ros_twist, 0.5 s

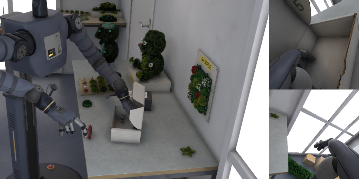R 450 -333 220, 25 10 -96, 96 7 26, 96, tips 15 -12 123, 23 105 124, 6 105 126, -10 40 66, -21 39 60. L 489 138 17, 1 -1 -100, -95 32 -1, 84, tips 14 2 125, 23 -96 125, 7 -98 125, -10 -40 66, -22 -39 59. Base. Camera 1121 -1347 1038, -34 83 -45, 91 42 7

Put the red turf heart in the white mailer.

right_twist: {linear: {x: -0.048, y: 0.131, z: -0.103}, angular: {x: -0.11, y: -0.23, z: 0.14}}
right_gripper: {position: 0.076}
right_thumb: {thumb_x: 0.000, thumb_y: 0.029, thumb_z: 0.002}
right_index: {index_x: 0.000, index_y: -0.023, index_z: 0.000}
right_middle: {middle_x: 0.000, middle_y: -0.024, middle_z: 0.000}
right_ring: {ring_x: 0.000, ring_y: 0.000, ring_z: 0.000}
right_little: {little_x: 0.000, little_y: 0.000, little_z: 0.000}
left_twist: {linear: {x: 0.031, y: 0.016, z: 0.014}, angular: {x: 0.00, y: 0.00, z: 0.00}}
left_gripper: {position: 0.063}
left_thumb: {thumb_x: 0.002, thumb_y: -0.029, thumb_z: 0.002}
left_index: {index_x: -0.001, index_y: 0.014, index_z: 0.002}
left_middle: {middle_x: 0.005, middle_y: 0.009, middle_z: -0.002}
left_ring: {ring_x: 0.000, ring_y: -0.001, ring_z: -0.010}
left_little: {little_x: 0.002, little_y: 0.000, little_z: -0.005}
cmd_vel: {linear: {x: 0.000, y: 0.000}, angular: {z: 0.000}}
